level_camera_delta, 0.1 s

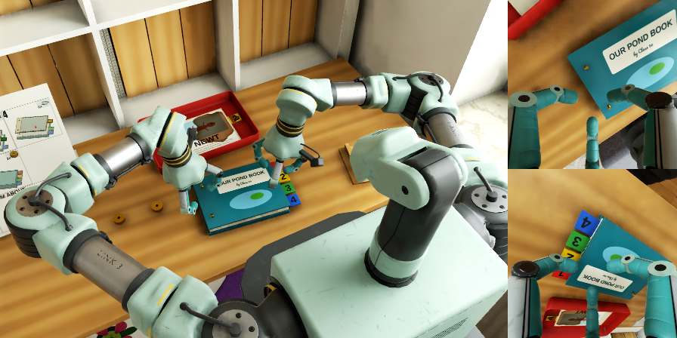R 49 910 724, -18 98 -7, -92 -19 -33, 45, tips 0 -31 132, 26 16 132, -26 15 132. L -127 912 664, 18 98 6, 92 -19 36, 46, tips 0 31 133, 27 -15 132, -27 -15 132. Base. Camera 977, 0 78 63, 100 0 0

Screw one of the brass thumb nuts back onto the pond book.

R497501500504485505501t500501500i500500500m500500500 L486500498490446499499t500500500i500501500m500500500 B500500500
